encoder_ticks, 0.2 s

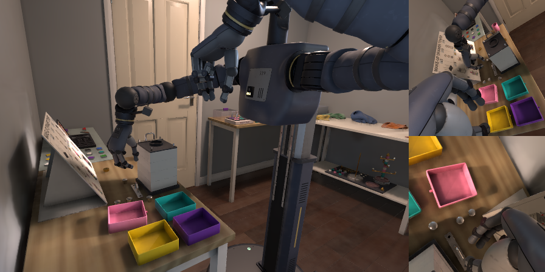R joints 70 24 -77 80 68 -82 21, 559 -93 136, -39 -25 -89, 76 47 -46, 18, tips 15 30 124, 24 63 125, 6 64 125, -10 40 67, -21 39 60. L joints 95 74 -70 115 118 -78 -24, 420 249 397, 0 0 -100, -34 94 0, 26, tips 15 -26 124, 24 -67 125, 6 -67 125, -10 -40 66, -21 -39 60. Torso joints 757. Base. Camera 649 680 437, -41 -87 -26, -91 42 3
2847,2325,1174,2956,2817,1111,2292,18,15,30,124,24,63,125,6,64,125,-10,40,67,-21,39,60,3129,2888,1253,3359,3391,1158,1770,26,15,-26,124,24,-67,125,6,-67,125,-10,-40,66,-21,-39,60,757,0,0,2048

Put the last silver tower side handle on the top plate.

2835,2329,1159,2938,2798,1130,2387,19,15,30,124,23,63,126,6,63,126,-10,40,66,-21,40,59,3130,2888,1254,3358,3392,1156,1770,26,15,-26,124,24,-67,125,6,-68,125,-10,-41,66,-21,-39,60,756,0,0,2048
